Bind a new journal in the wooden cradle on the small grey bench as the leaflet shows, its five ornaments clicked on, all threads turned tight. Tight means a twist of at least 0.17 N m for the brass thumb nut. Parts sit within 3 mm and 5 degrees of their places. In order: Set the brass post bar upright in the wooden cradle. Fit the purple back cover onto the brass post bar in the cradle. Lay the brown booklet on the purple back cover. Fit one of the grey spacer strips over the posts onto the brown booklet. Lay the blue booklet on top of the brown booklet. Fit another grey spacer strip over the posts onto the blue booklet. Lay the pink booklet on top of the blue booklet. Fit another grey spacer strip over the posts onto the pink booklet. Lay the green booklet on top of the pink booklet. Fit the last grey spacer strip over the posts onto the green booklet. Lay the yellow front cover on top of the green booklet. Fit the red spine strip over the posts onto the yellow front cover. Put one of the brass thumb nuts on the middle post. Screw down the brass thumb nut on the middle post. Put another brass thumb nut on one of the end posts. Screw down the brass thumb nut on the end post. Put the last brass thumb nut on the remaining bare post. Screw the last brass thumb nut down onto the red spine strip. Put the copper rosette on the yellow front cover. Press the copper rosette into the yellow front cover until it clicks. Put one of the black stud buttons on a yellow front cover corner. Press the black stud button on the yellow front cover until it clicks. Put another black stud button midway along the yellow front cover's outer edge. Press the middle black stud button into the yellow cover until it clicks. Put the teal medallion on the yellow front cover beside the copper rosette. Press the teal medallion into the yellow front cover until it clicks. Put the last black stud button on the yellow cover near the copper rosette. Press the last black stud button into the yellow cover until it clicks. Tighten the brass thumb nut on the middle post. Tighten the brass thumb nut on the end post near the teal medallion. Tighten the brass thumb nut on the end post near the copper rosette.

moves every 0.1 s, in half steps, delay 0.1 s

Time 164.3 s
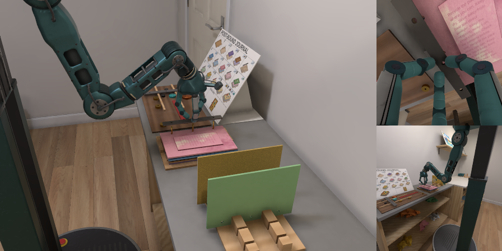C529 R502633504503600499427501432019t500484650i517510652m485509651e431606478

R501512498
R500512500
R500512500
R500512500
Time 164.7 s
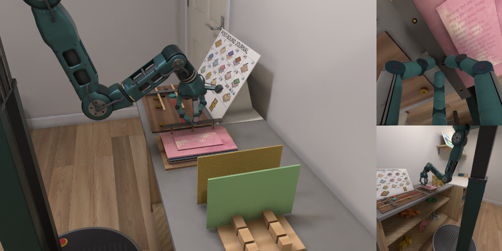C529 R503635504503600499427501432019t500484650i517510652m485509651e430606478

R500506500502500501500
hold
hold
hold
